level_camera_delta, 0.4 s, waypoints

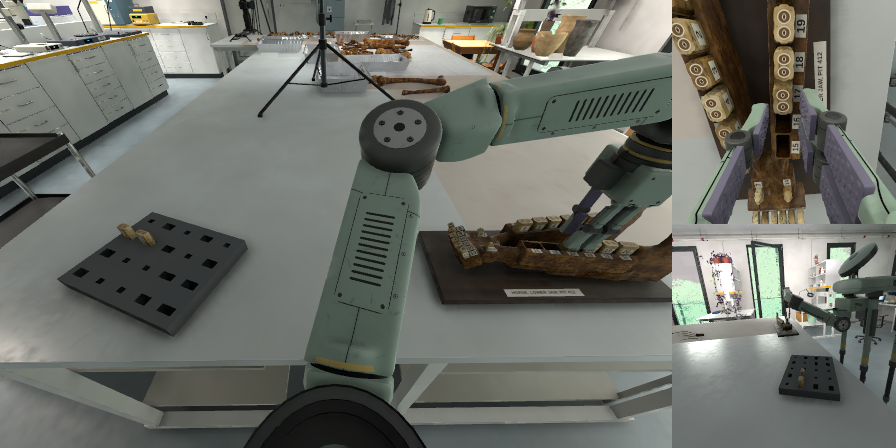R 433 314 314, 1 100 0, -11 0 -99, 26. Base. Head -1 43. Camera 451, 0 68 73, 100 0 0

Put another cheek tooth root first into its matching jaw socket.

R353482516500504500500 B500500500
